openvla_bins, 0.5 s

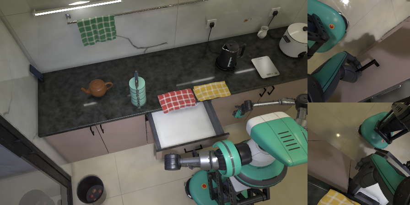R 631 52 1871, -20 -32 93, 16 92 36, 23, tips 15 28 125, 23 65 125, 6 66 125, -10 40 66, -21 39 60. L 303 367 1857, -24 -68 69, -6 -70 -71, 4, tips 13 -40 123, 21 -59 125, 3 -59 125, -10 -43 56, -22 -42 51. Base. Camera 2518, -1 -52 -85

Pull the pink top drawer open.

128 128 128 128 128 128 61 128 128 128 128 128 128 128 128 128 128 128 128 128 128 128 131 137 123 128 128 128 0 127 128 128 128 128 128 128 128 128 128 128 128 128 128 128 128 128 128
